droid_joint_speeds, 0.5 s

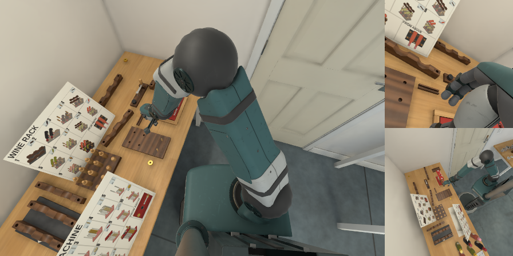R joints -49 35 122 -15 0, 384 396 217, 1 0 -100, 65 76 1, 39, tips 15 20 124, 24 74 125, 6 74 125. Torso joints 798. Base. Head 4 64. Camera 2 177 929, 44 3 -90, 6 -100 0

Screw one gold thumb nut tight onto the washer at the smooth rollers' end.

[-0.40, 0.03, 0.25, -0.27, 0.01, 0.58, 0.000, -0.002, 0.000, 0.000, 0.000, 0.000, 0.000, 0.000, 0.000, 0.000, 0.000, 0.000, 0.000, 0.00, 0.00]
